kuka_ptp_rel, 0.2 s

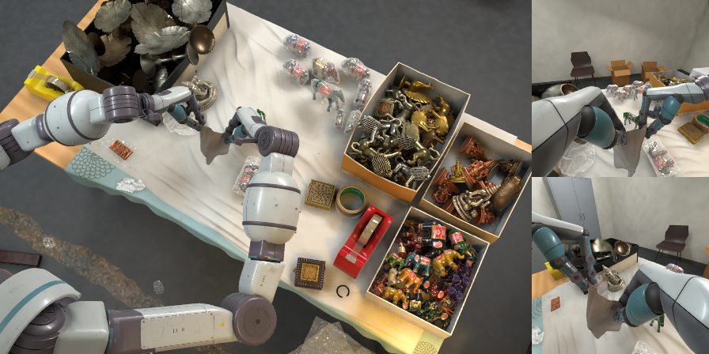R joints 67 44 -36 87 92 -69 0, 759 -194 204, -31 48 -82, 84 54 0, 0, tips 21 48 155, 25 66 155, 9 56 79. L joints 69 19 -48 109 29 -81 73, 731 -112 259, 3 -50 -87, -100 -7 0, 0, tips 21 -48 155, 25 -66 155, 9 -56 79. Torso joints 479. Camera 199 -725 1680, 31 23 -92, 52 -86 -4

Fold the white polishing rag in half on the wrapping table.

R: PTP_REL {A1 -1.41, A2 2.07, A3 0.28, A4 3.96, A5 -4.25, A6 3.81, A7 8.31}
L: PTP_REL {A1 0.47, A2 0.63, A3 -0.36, A4 -1.17, A5 1.43, A6 1.62, A7 -1.15}
